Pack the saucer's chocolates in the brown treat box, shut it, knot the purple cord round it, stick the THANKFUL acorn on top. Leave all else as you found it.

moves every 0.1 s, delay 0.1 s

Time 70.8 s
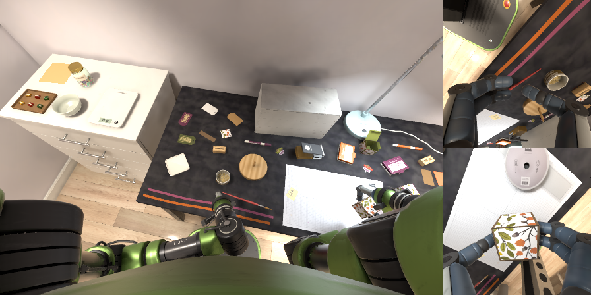C562 R627687284503600502545500411050t500466633i512534634m488534634e554656245 L501694286511597522454486588013t500516629i512485631m488485630e419653240 E500562

R499470500e501474500 L500471499e501474500
R499467499e501473500 L499468499e501473500
R499468499e501473500 L500469499e501473500
R499471499e501473500 L499471499e500473500
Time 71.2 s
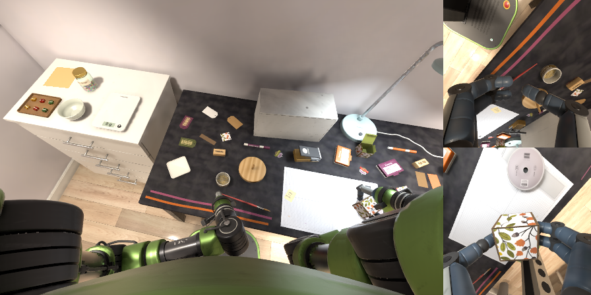C562 R627685285503600502545500411050t500466633i512534634m488534634e554656245 L501693286511597522454486588013t500516629i512485631m488485630e419654241 E500562

R499472499e500473500 L499472499e500473500
R500473499e500473500 L499472500e500473500
R500473499e500473500 L499473500e500473500
R499472500e501473500 L500473500e501473500
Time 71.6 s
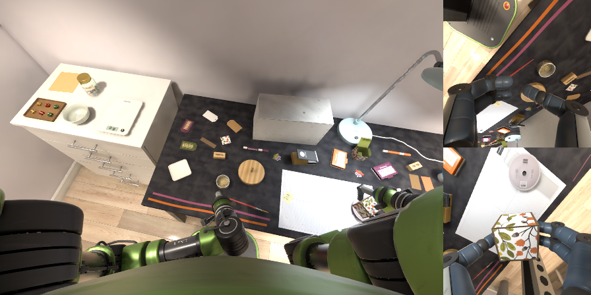C562 R627685284503600502545500411050t500466633i512534634m488534634e554656245 L501693286511597522454486588013t500516629i512485631m488485630e419654241 E500562

R499472500e500473500 L500473499e501473500
R499472500e500473500 L500473499e500473500
R499473499e500473500 L499473499e500473500
R499475499e500473500 L499475499e500473500
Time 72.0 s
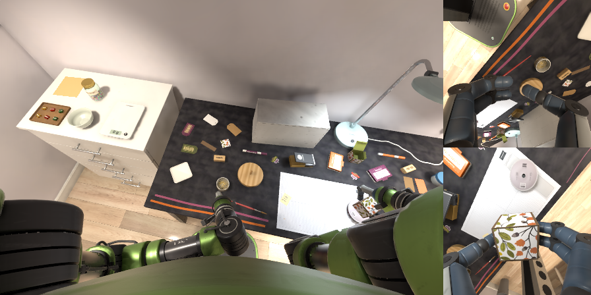C562 R627685285503600502545500411050t500466633i512534634m488534634e554656245 L501693286511597522454486588013t500516629i512485631m488485630e419654241 E500562

R499479499e498473499 L499479499e499473500
R499486499e498480500 L499487499e499480500
hold
L499498500
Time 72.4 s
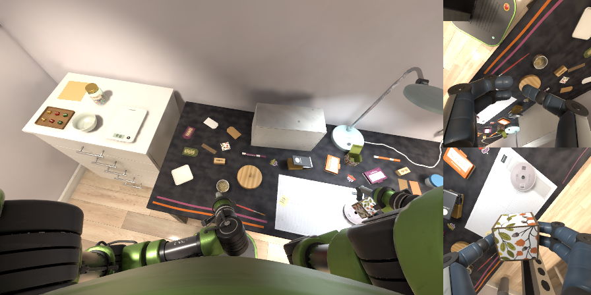C562 R627687285503600502545500411050t500466633i512534634m488534634e554656245 L501695286511597522454486588013t500516629i512485631m488485630e419653241 E500562

hold
hold
hold
hold
B500498500
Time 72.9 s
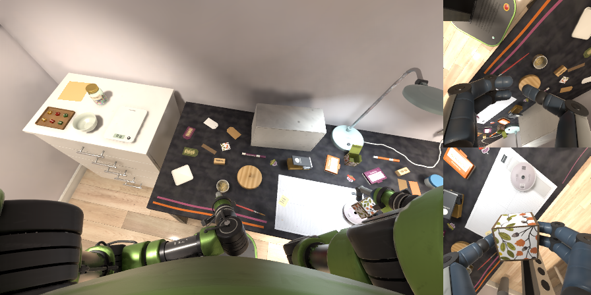C562 R627687284503600502545500411050t500466633i512534634m488534634e554655245 L501695287511597522454486588013t500516629i512485631m488485630e419653240 E500562

B499494501
B497488503
B496481505
B495475507
